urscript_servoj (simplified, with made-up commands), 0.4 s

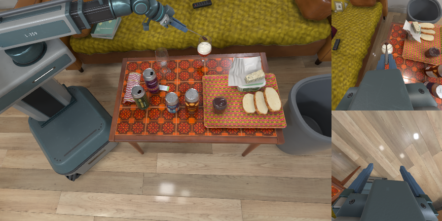R joints 0 148 194 0 -90 0, 793 -170 205, 0 0 -100, 0 -100 0, 80. L joints 58 21 78 -5 -47 7, 389 737 269, 31 61 -73, 89 -46 -1, 10. Torso joints 434. Camera 905 256 898, -39 22 -90, 67 73 -11
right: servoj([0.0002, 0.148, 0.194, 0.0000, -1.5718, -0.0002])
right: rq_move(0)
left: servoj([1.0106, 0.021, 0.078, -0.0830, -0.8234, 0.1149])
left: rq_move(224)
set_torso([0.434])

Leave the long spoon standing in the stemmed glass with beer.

left: servoj([1.0190, 0.053, 0.109, -0.0529, -1.0112, 0.0891])
left: rq_move(255)
